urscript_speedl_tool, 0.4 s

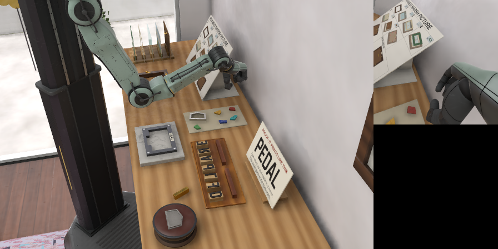R 171 988 1584, 7 99 9, 62 -12 78, 10, tips 22 36 129, 23 78 131, 8 52 90, -13 48 80. Base. Camera 1979, -3 60 80, 100 4 0

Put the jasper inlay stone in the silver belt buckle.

speedl(in_tool([0.016, 0.004, 0.207, 0.23, 0.04, -0.57]), a=5)
rq_move(232)
set_thumb([0.000, 0.000, 0.000])
set_index([0.000, 0.000, 0.000])
set_middle([0.000, 0.000, 0.000])
set_ring([0.000, 0.000, 0.000])
set_base([0.000, 0.000, 0.000])
